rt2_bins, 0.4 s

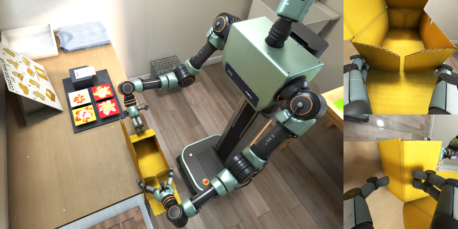R 551 -116 73, 1 73 -68, 1 68 73, 44, tips 0 -31 129, 12 30 131, -12 30 131. L 559 104 23, 2 -91 -42, -100 -2 -1, 126, tips 0 84 140, 12 -79 144, -12 -76 145. Base. Camera 700 420 1028, -30 -49 -82, -90 43 7

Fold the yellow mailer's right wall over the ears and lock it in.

0 128 143 122 84 128 128 168 128 128 128 128 128 128 128 128 128 128 128 128 128 128 128 0 128 128 128 128 128 128 128 128 128 128 128 128
